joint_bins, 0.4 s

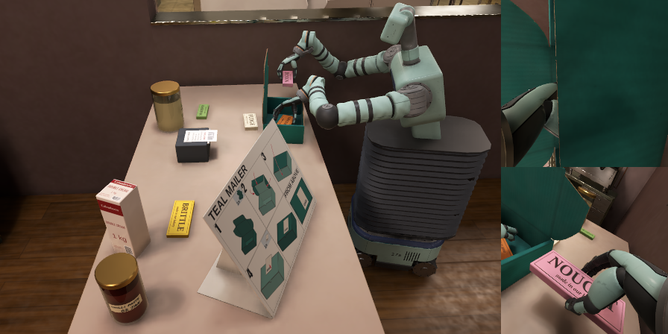R joints 68 41 -8 100 93 -112 70, 631 -157 131, -6 34 -94, 97 23 2, 45, tips 13 10 104, 18 68 105, 4 68 105. L joints 93 39 -70 103 79 -133 100, 609 101 37, 15 59 -79, -98 20 -4, 72, tips 13 3 105, 18 -81 105, 3 -82 106. Torso joints 104. Base. Camera 457 1556 851, 17 -79 -59, -98 -20 -1

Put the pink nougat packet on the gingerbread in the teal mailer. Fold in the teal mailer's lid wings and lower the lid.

144 106 106 130 111 124 149 96 128 128 128 128 128 128 128 128 128 146 149 144 144 162 112 130 206 128 124 128 128 132 128 128 131 128 127 128 128 128
